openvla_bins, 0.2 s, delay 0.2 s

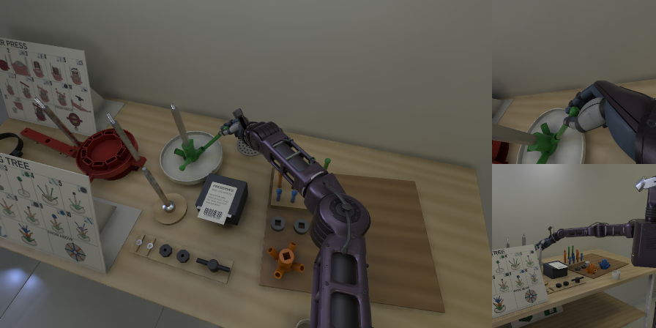R -66 -99 804, -82 16 54, 37 -57 73, 4, tips 12 28 105, 19 44 104, 5 47 106, -9 36 47, -18 35 43. Base. Camera 747, -5 -56 -83

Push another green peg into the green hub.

126 130 130 126 129 125 0 128 128 128 128 128 128 128 128 128 128 128 128 128 128 128 128 128 128
